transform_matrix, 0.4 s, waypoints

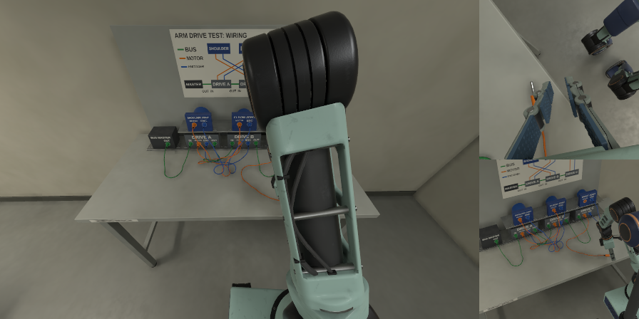R 373 -52 69, -10 -30 -95, -94 34 -1, 24. Base. Camera 3 139 664, 74 3 -67, 4 -100 0
matrix: -0.326 -0.940 -0.104 0.373 -0.890 0.342 -0.302 -0.052 0.319 -0.006 -0.948 0.069; gripper: 0.024
base: 0.000 0.000 0.000

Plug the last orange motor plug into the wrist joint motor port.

matrix: -0.322 -0.941 -0.104 0.373 -0.891 0.338 -0.303 -0.053 0.321 -0.005 -0.947 0.063; gripper: 0.023
